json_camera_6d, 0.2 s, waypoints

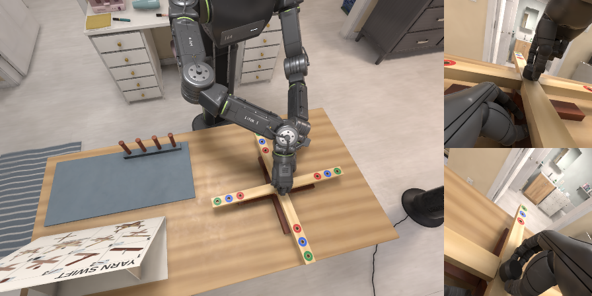R 200 125 701, -1 48 88, 6 88 -48, 25, tips 10 19 104, 20 57 106, 5 55 105, -8 36 47, -18 35 43. L 201 100 789, -73 61 31, -46 -78 42, 4, tips 13 -27 105, 13 -52 105, 5 -37 62, -8 -34 55, -18 -33 50. Base. Camera 767, 1 -48 -88
{"right": {"position": [0.200, 0.125, 0.701], "rotation": [0.998, -0.046, 0.032, 0.056, 0.876, -0.479], "gripper": 0.025, "thumb": [0.010, 0.019, 0.104], "index": [0.020, 0.057, 0.106], "middle": [0.005, 0.055, 0.105], "ring": [-0.008, 0.036, 0.047], "little": [-0.018, 0.035, 0.043]}, "left": {"position": [0.201, 0.100, 0.789], "rotation": [-0.498, -0.167, -0.851, -0.463, -0.778, 0.424], "gripper": 0.004, "thumb": [0.013, -0.027, 0.105], "index": [0.013, -0.052, 0.105], "middle": [0.005, -0.037, 0.062], "ring": [-0.008, -0.034, 0.055], "little": [-0.018, -0.033, 0.050]}, "base": [0.000, 0.000, 0.000]}

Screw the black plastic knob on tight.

{"right": {"position": [0.203, 0.125, 0.703], "rotation": [0.981, -0.167, 0.099, 0.194, 0.862, -0.469], "gripper": 0.026, "thumb": [0.011, 0.019, 0.103], "index": [0.020, 0.059, 0.106], "middle": [0.005, 0.056, 0.105], "ring": [-0.008, 0.036, 0.047], "little": [-0.018, 0.034, 0.044]}, "left": {"position": [0.201, 0.102, 0.793], "rotation": [-0.500, -0.164, -0.850, -0.463, -0.779, 0.423], "gripper": 0.008, "thumb": [0.007, -0.026, 0.105], "index": [0.012, -0.052, 0.106], "middle": [0.005, -0.037, 0.062], "ring": [-0.008, -0.034, 0.056], "little": [-0.018, -0.033, 0.050]}, "base": [0.000, 0.000, 0.000]}
